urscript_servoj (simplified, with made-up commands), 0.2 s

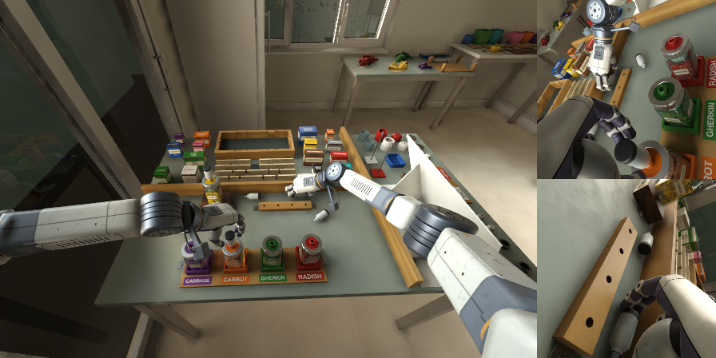R joints 57 24 -73 46 107 -40 -97, 697 -156 18, 41 -2 -91, 8 100 1, 61, tips 15 9 124, 24 85 126, 6 85 125, -10 40 63, -21 39 56. L joints 72 54 -94 128 49 -48 35, 426 91 172, 0 -3 -100, -64 77 -3, 36, tips 15 -21 124, 24 -73 125, 6 -73 125, -10 -40 66, -21 -39 59. Torso joints 865. Base. Camera 130 -3 698, 70 -3 -72, -4 -100 0
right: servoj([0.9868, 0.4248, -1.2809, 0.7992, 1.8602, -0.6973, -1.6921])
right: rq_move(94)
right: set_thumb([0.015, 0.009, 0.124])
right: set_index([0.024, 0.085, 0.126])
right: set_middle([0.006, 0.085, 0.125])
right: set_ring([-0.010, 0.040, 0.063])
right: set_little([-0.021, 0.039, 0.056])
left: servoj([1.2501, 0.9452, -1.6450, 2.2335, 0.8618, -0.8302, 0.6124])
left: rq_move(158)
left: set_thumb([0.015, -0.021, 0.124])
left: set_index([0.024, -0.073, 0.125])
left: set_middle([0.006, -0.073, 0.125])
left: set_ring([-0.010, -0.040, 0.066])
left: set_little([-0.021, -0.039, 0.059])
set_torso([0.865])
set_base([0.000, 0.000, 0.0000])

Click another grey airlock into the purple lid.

right: servoj([0.9895, 0.4297, -1.2834, 0.8084, 1.8563, -0.6974, -1.6830])
right: rq_move(133)
right: set_thumb([0.016, 0.021, 0.124])
right: set_index([0.023, 0.078, 0.126])
right: set_middle([0.006, 0.079, 0.125])
right: set_ring([-0.010, 0.040, 0.060])
right: set_little([-0.020, 0.040, 0.054])
left: servoj([1.2542, 0.9454, -1.6430, 2.2364, 0.8667, -0.8342, 0.6126])
left: rq_move(159)
left: set_index([0.024, -0.072, 0.125])
set_base([0.000, 0.000, 0.0003])
